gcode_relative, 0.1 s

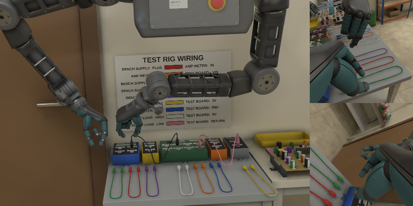R 144 206 164, 45 0 -89, 0 100 -1, 14, tips 15 26 124, 15 67 125, 7 43 74, -10 40 66. L 149 321 139, -41 0 -91, -1 100 0, 6, tips 15 -32 124, 16 -62 126, 6 -43 74, -10 -40 66. Base. Camera -1296 153 610, 97 -3 -23, -4 -100 -4

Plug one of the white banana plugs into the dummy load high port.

T1 G91 G1 X-15.7 Y-10.8 Z1.1 A0.1 B-2.7 C0.0 S13.9
T2 G91 G1 X-0.1 Y-1.7 Z-0.3 A0.1 B-0.2 C0.0 S6.0
